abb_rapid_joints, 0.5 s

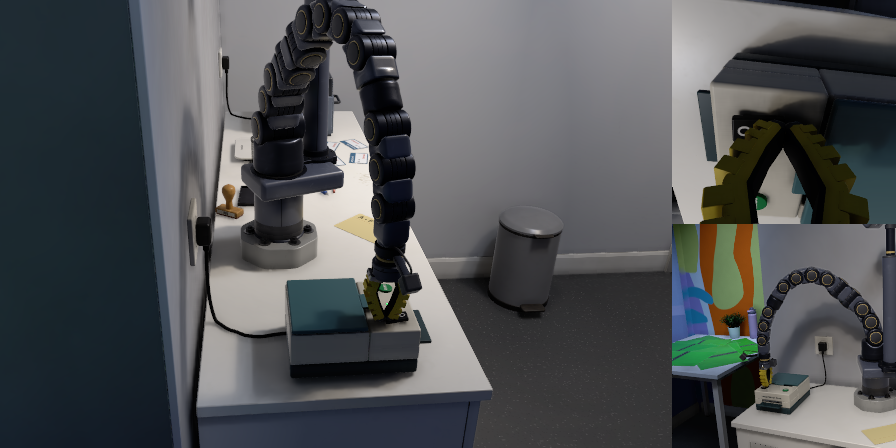R joints 3 15 -3 25 7 11 16, 418 -5 105, 0 0 -100, -35 -93 0, 0. Camera 1116 -487 661, -78 44 -44, 47 88 3
MoveAbsJ [3.0,15.5,-2.9,24.8,7.2,11.4,16.1], vmax, fine, tool0;
g_MoveTo 0.0;

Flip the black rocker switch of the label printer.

MoveAbsJ [0.6,13.3,-3.1,26.7,8.4,11.1,17.1], vmax, fine, tool0;
g_MoveTo 0.4;
